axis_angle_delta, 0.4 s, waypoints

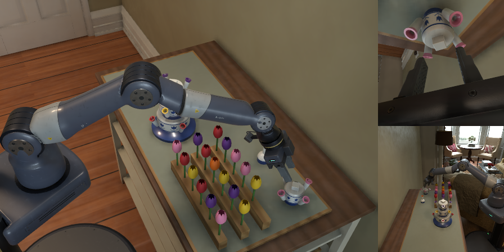R 545 -576 141, 19 -47 -86, 93 36 1, 45. Base. Camera -223 -837 1075, 54 47 -70, 65 -76 0

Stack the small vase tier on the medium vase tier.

position: 0.8 -2.7 -4.8; rotation: 0.05 0.42 0.91 0.1
base: 0.0 0.0 0.0
